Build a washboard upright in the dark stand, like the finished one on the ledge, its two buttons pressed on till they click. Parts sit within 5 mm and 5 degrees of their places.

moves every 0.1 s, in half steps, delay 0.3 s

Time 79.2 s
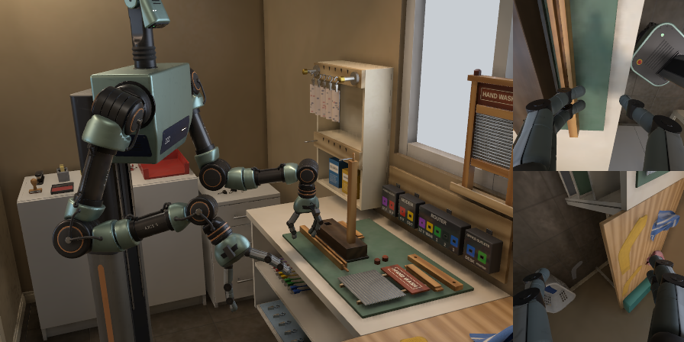C518 R497657507556579476582444510126t500420642i512579644m488579644e386626522 L536682640496599512406500466044t500535645i512474647m488474647e460629647

L507500510505500502500t500497500i500501500m500501500
L506498508505500502500t500487497i500508498m500508498
L506498508t500502502i500494502m500494502
L505498506503500501500
L503500505
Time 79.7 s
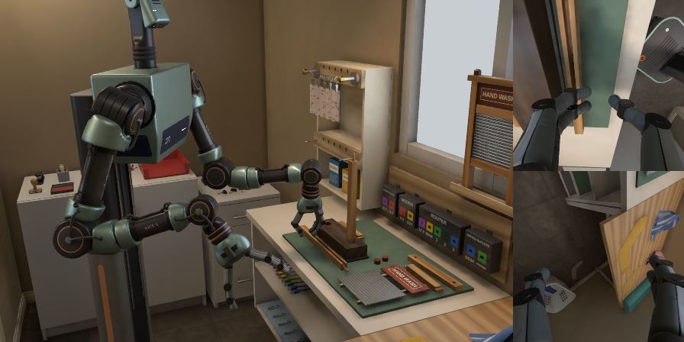C518 R497657507556579476582444510126t500420642i512579644m488579644e386626522 L538683642494599516406500466023t500522644i512482645m488482645e464628647

hold
hold
hold
L497496499t500509500i500492500m500492500
L496496497497500499500t500517500i500483500m500483500
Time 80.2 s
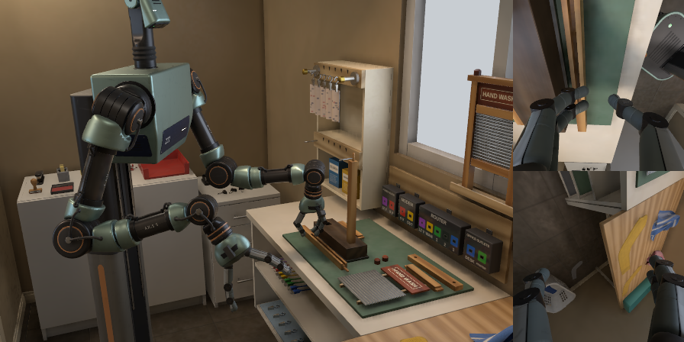C518 R497657507556579476582444510126t500420642i512579644m488579644e386626522 L539683643494598518406500466028t500523645i512478647m488478647e465627647

L495494494494500496500t500524500i500476500m500476500
L494494492491500495500t500527500i500473500m500473500
L491494491489500496500t500528500i500472500m500472500
L490492489488500497500t500526500i500476500m500476500
L490492489489500496500t500518499i500482499m500482499
L490492489489500496500t500510499
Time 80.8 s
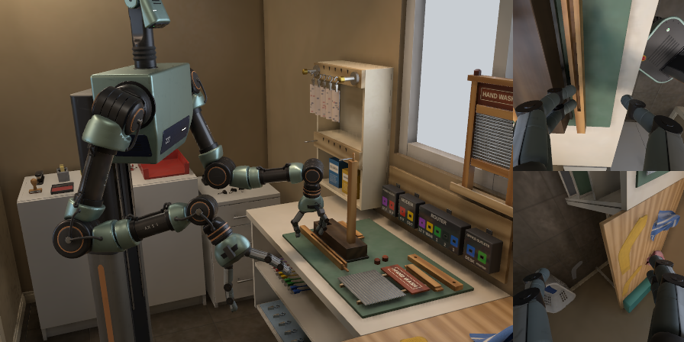C518 R497657507556579476582444510126t500420642i512579644m488579644e386626522 L539682641496599513406501466082t500550646i512451647m488452647e463628648

L492494488489500496500
L493496490489500496500t500501500
L494504492492500497500m500499500
L496514495495500498500
L497524499
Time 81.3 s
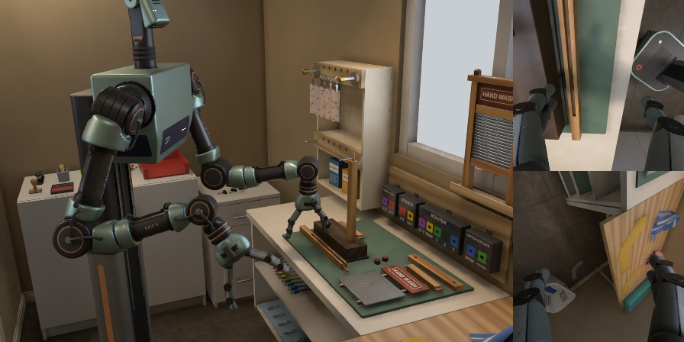C518 R497657507556579476582444510126t500420642i512579644m488579644e386626522 L537681638499600504406500466126t500573645i512430647m488430647e459629650

L498530501
L498530501
L496528500
L490520498
L482510495
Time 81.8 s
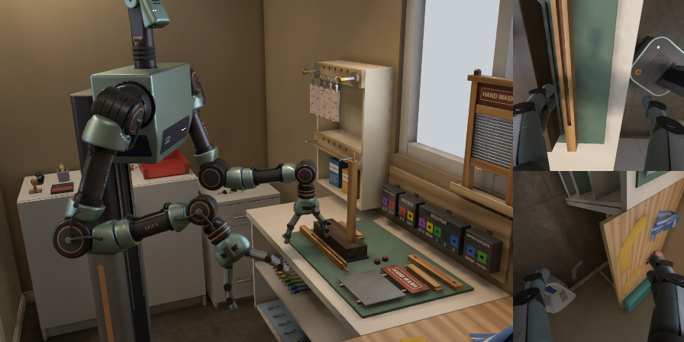C518 R497657507556579476582444510126t500420642i512579644m488579644e386626522 L536686637500600500406500466126t500573645i512430647m488429647e458630651

L474502492
L471500490
L471500492
L474498492
L482492495
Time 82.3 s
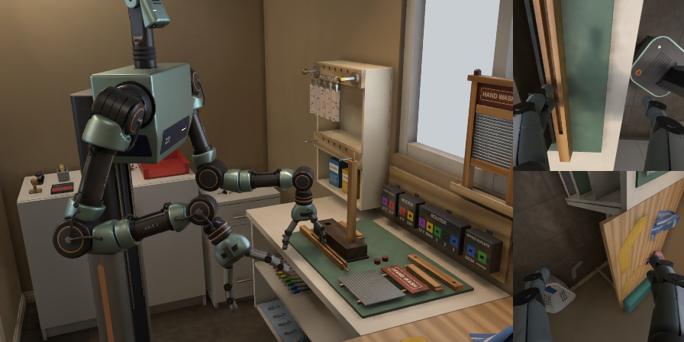C518 R497657507556579476582444510126t500420642i512579644m488579644e386626522 L533690636500600500406500466126t500573645i512429646m488429647e454631650

L492480497
L498464501
L499454503t500495500i500505500m500504500
L503464505501500502500t500488500i500513500m500512500
L507482505503500501500t500488500m500512500
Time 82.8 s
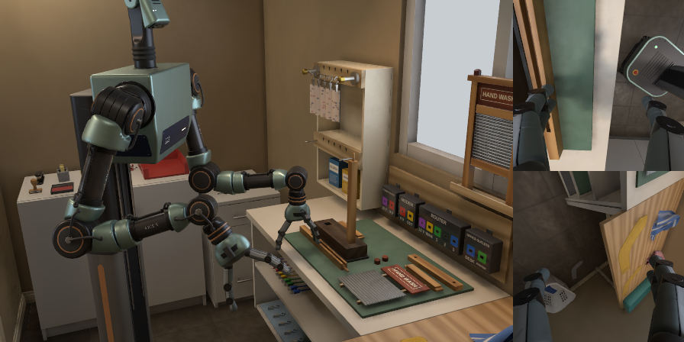C518 R497657507556579476582444510126t500420642i512579644m488579644e386626522 L528687634500600500406500466126t500573645i512429646m488429647e450631648

L511494508505500502500t500491500i500512500m500511500
L509500509505500502500t500494500i500512500m500511500
L509500509505500502500t500495500i500512500m500512500
L509500509505500502500t500495500i500512500m500511500
L509500509505500502500t500493500i500512500m500511500
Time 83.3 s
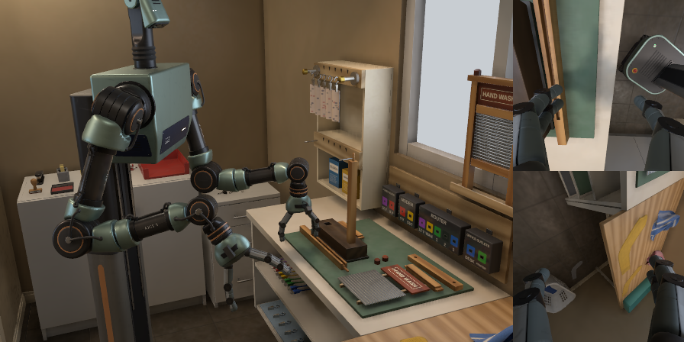C518 R497657507556579476582444510126t500420642i512579644m488579644e386626522 L530681635499600503406500466100t500559646i512443647m488442647e453631648

L507500510t500492500i500512500m500512500
L509500509504500500500t500491500i500512500m500512500
L508500507505500502500t500491500i500512500m500512500
L508500507505500502500t500491500i500512500m500512500
L509500509505500502500t500491500i500511500m500512500
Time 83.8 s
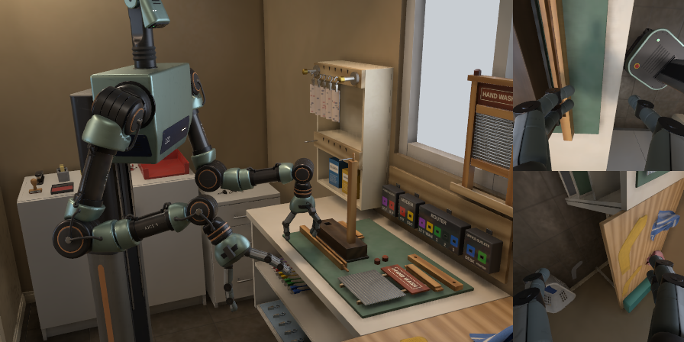C518 R497657507556579476582444510126t500420642i512579644m488579644e386626522 L533682638498600507406500466073t500550646i512461647m488460647e457630648

L509500509t500489500i500505500m500506500
L509500509504500500500t500488500i500504500m500506500
L507500510505500502500t500488500
L509498509505500502500t500496499i500504499m500504499
L509498509505500502500t500485495i500513496m500513496
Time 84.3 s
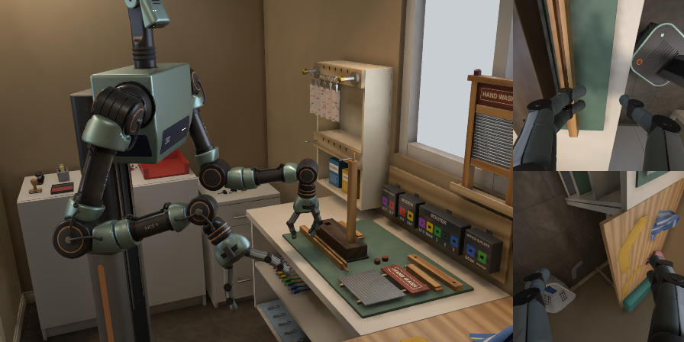C518 R497657507556579476582444510126t500420642i512579644m488579644e386626522 L536682640496599511406500466044t500536646i512475647m488474647e460629648

L508500507505500502500t500496499i500501500m500502500
L508500507t500487497i500507498m500508498
L508500507504500500500t500502502i500494502m500494502
L506500508
L503498505503500501500
